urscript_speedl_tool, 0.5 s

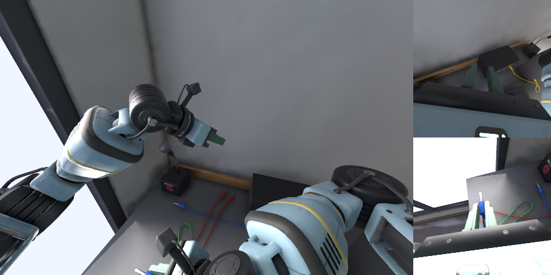R -110 384 110, -71 65 28, 34 -3 94, 13. L 31 196 355, 66 58 47, 58 0 -82, 24. Base. Camera 1363, 0 48 88, 100 0 0

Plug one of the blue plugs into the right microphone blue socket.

speedl(in_tool([0.000, 0.000, 0.000, 0.00, 0.00, 0.00]), a=5) # right
rq_move(254) # right
speedl(in_tool([0.000, 0.000, 0.000, 0.00, 0.00, 0.00]), a=5) # left
rq_move(199) # left
set_base([0.007, -0.063, -0.286])
